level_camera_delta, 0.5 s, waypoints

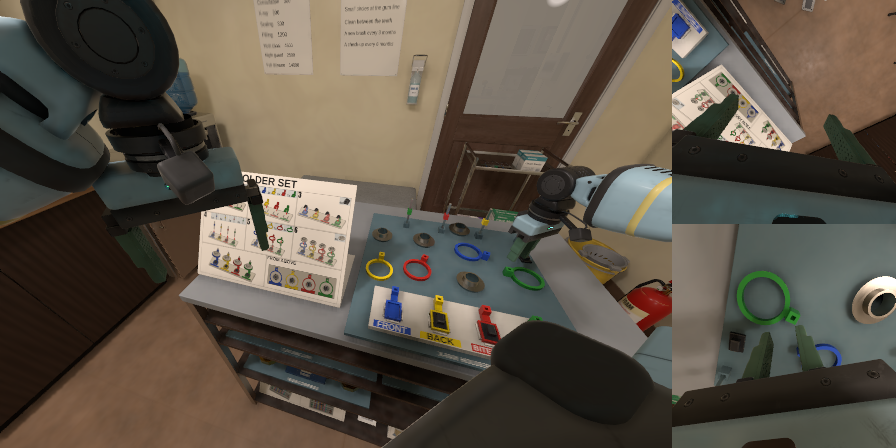R 490 420 437, -1 100 -1, -95 -1 -32, 30. L -154 197 206, 0 100 0, -89 0 -45, 110. Base. Camera 1357, 0 59 81, 100 0 0

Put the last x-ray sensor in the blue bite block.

R577516548501557500500 L500500500 B500500500
